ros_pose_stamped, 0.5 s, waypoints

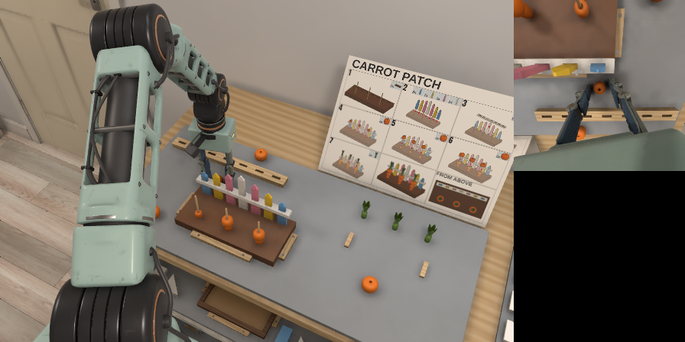R 549 214 35, -1 0 -100, -25 97 0, 42. Base. Camera -93 -262 912, 59 33 -73, 46 -89 -3
pose: {position: {x: 0.5494, y: 0.2136, z: 0.0346}, orientation: {x: 0.125, y: -0.992, z: -0.001, w: 0.004}}
gripper: {position: 0.0424}
base: {forward: 0.0000, left: 0.0000, turn_left: 0.000}

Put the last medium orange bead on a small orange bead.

pose: {position: {x: 0.5494, y: 0.2135, z: 0.0350}, orientation: {x: 0.125, y: -0.992, z: -0.001, w: 0.004}}
gripper: {position: 0.0214}
